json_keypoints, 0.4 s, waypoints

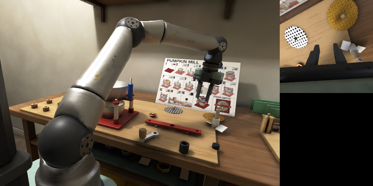R 548 -273 926, 3 10 -99, -31 -94 -11, 33. Base. Camera -199 -274 1117, 89 37 -26, 39 -92 5
{"arm": {"points": [544.3, -286.0, 1045.8, 555.9, -248.3, 929.3, 539.2, -298.5, 923.6]}, "base": [0.0, 0.0, 0.000]}

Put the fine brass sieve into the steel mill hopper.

{"arm": {"points": [590.9, -335.7, 1003.7, 598.7, -307.2, 884.4, 584.7, -358.6, 883.0]}, "base": [0.0, 0.2, 0.000]}
